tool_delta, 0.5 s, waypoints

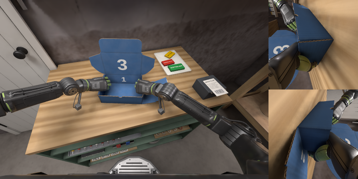R 47 530 434, 2 66 75, -100 0 3, 4, tips 20 38 124, 22 57 126, 5 56 126, -12 55 122, -27 54 110. L -185 531 447, -1 71 71, -100 0 -1, 5, tips 13 -38 124, 21 -58 124, 5 -59 124, -12 -59 121, -27 -63 109. Base. Head 0 52. Camera 560, 0 78 62, 100 0 0

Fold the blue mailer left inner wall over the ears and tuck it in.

R459493438498531501520t496489500i500509500m500510499r500513499l499515499 L507502506502497501495t501488496i499505498m500500501r500502499l500499500 B500500500 E500500
